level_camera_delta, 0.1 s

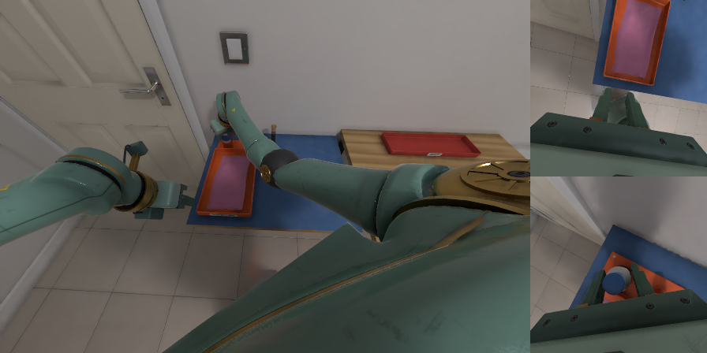R -168 496 579, -28 89 37, 80 1 60, 43. L -203 386 207, 15 92 36, 99 -13 -8, 26. Base. Camera 558, 0 81 59, 100 0 0

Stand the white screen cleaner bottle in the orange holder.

R501498500500500500516 L500500500500500500500 B500500500
